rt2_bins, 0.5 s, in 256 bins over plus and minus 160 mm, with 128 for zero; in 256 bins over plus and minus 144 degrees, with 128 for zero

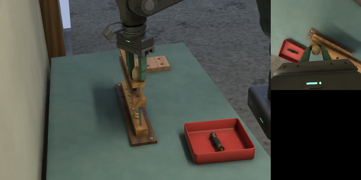R 586 168 211, 0 0 -100, 63 -78 0, 38. Base. Camera 620 1335 736, -2 -90 -44, -100 5 -6

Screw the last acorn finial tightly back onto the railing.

0 129 128 128 128 128 183 166 128 128 128
